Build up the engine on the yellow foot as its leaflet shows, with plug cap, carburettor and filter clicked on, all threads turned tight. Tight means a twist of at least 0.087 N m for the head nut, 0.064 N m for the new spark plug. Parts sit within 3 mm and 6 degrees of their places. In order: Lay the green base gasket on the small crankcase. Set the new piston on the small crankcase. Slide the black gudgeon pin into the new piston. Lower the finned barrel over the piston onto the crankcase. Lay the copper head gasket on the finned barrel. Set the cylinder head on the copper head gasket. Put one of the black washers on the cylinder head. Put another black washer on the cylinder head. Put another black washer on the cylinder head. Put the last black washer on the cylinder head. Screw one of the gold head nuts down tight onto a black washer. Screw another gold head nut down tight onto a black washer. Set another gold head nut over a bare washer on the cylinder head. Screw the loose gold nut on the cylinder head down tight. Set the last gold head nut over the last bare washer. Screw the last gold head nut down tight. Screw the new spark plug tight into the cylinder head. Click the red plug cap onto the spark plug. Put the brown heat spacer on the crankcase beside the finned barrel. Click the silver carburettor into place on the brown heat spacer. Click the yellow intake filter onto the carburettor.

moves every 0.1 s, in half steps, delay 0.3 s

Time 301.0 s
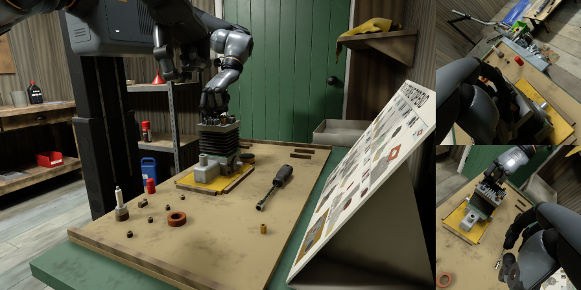C515 R481503366500600500551500586000t518536607i525557609m506544575r487540567e392469378 L495530443500600502550498586001t516466607i525441608m506455563r487458557e518470551

L499498502498382499500
L499498502499378497500t501496501i500499501m500501511r500502509
L499498502499378497500e418582434
L498500504499378497500t501501500
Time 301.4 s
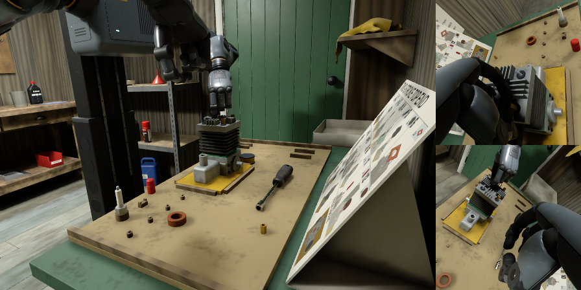C515 R481503367500600500551500586000t518536607i525557609m506544575r487540567e392469378 L496530444499600501482499598001t516466607i525441608m506455564r487458558e507484556

L497500501499378497500t501499498i500502499m500500501r500500501
L496500498501422498500t502495497i500505498m500500497r500500497
L500500496501516498500t502493497i500506498e516492509
L506500496501588498500t501495498i500504498m500500497r500500497
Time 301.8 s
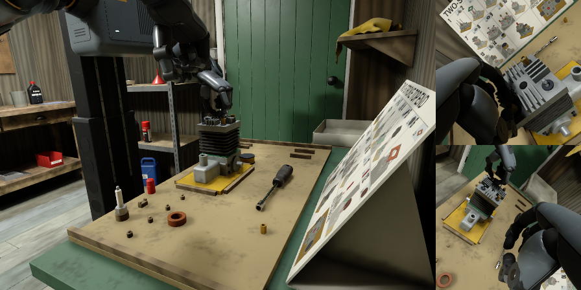C515 R481503367500600500551500586000t518536607i525557609m506544575r487540567e392469378 L495530445499600499407499538000t517465608i525441608m506456575r487460566e484505539

L506500501498616499500t502494498i500504498m500500497r500500497e584440589
L506498501498598499500i500504498m500500497
L504498500498552499500t501493498m500500497r500500497
L501500498499514502500i499506498m500500497
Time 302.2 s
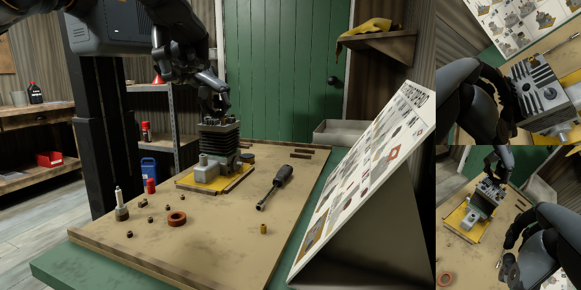C515 R481503366500600500551500586000t518536607i525557609m506544575r487540567e392469378 L495530444500600500411500546000t517464607i525443607m506456571r487460563e488502543

Lm500500497r500499497
L501500498
Lm500500497
L501502498500522500500i500506496m500499498r500499499
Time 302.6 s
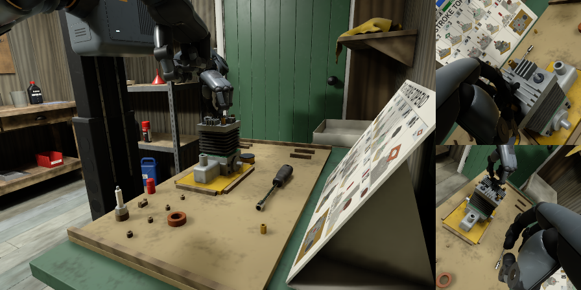C515 R481503367500600500551500586000t518536607i525557609m506544575r487540567e392469378 L496530444500600500440500580000t517463607i525443608m506456567r487460559e497495552

L502502496500570500500
L500502496500604500500
L500500496499614502500
L500500496499612502500
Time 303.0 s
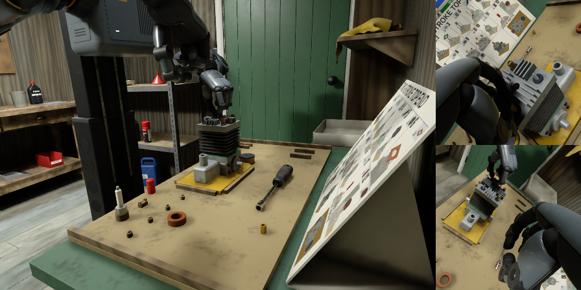C515 R481503367500600500551500586000t518536607i525557609m506544575r487540567e392469378 L495530444500600500451500587000t517464607i525443608m506456564r487458557e502490555

L500500496499606502500
L500500496500602500500
L499500497500604500500
L497500497499608502500
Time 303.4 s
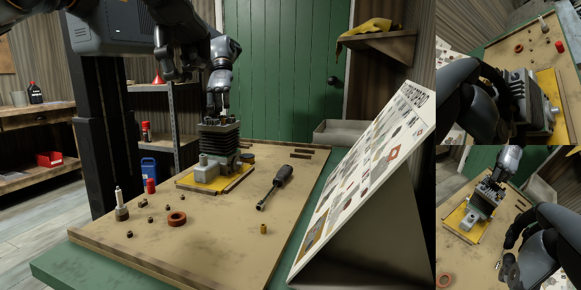C515 R482503367500600500551500586000t518536607i525557609m506544575r487540567e392469378 L495530443501600500521500598000t516463607i525443608m506455564r487458557e514475555

L496500498501612503500
L495500498501616503500t502495498i500505497r500499500
L494500499502620501500t501498499i500503499
L493498501500618500500t500501500i500500501r500501500
